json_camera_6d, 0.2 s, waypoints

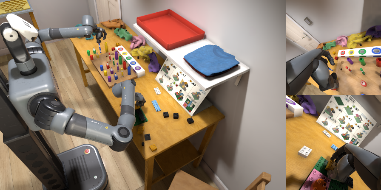R -41 65 1313, -1 69 72, 92 -28 28, 31, tips 16 23 123, 26 70 124, 6 70 124, -14 42 56. L -304 -397 1500, -1 69 72, -32 68 -66, 13, tips 17 -26 107, 26 -67 109, 6 -44 75, -13 -40 67. Base. Camera 1045, 1 -69 -72
{"right": {"position": [-0.041, 0.065, 1.313], "rotation": [-0.400, -0.667, 0.629, 0.917, -0.285, 0.280], "gripper": 0.031, "thumb": [0.016, 0.023, 0.123], "index": [0.026, 0.070, 0.124], "middle": [0.006, 0.070, 0.124], "ring": [-0.014, 0.042, 0.056]}, "left": {"position": [-0.304, -0.397, 1.500], "rotation": [0.948, 0.236, -0.214, -0.318, 0.680, -0.661], "gripper": 0.013, "thumb": [0.017, -0.026, 0.107], "index": [0.026, -0.067, 0.109], "middle": [0.006, -0.044, 0.075], "ring": [-0.013, -0.040, 0.067]}, "base": [0.000, 0.000, 0.000]}

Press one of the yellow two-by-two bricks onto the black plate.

{"right": {"position": [-0.040, 0.063, 1.311], "rotation": [-0.400, -0.667, 0.629, 0.917, -0.285, 0.280], "gripper": 0.042, "thumb": [0.016, 0.016, 0.123], "index": [0.027, 0.077, 0.124], "middle": [0.006, 0.077, 0.124], "ring": [-0.014, 0.041, 0.060]}, "left": {"position": [-0.304, -0.397, 1.500], "rotation": [0.948, 0.236, -0.214, -0.318, 0.680, -0.661], "gripper": 0.013, "thumb": [0.017, -0.026, 0.107], "index": [0.025, -0.066, 0.109], "middle": [0.006, -0.044, 0.074], "ring": [-0.013, -0.040, 0.066]}, "base": [0.000, 0.000, 0.000]}
